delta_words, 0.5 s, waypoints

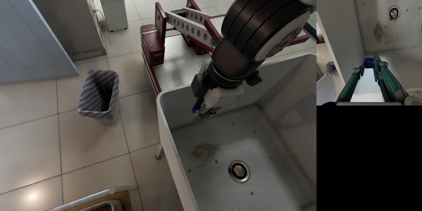R 119 370 175, -4 100 0, 16 0 -99, 21. Camera 1228, 3 90 44, 100 -3 0

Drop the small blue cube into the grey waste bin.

R left 122 up 56 away 32 cw 1 tipleft 5 close 21
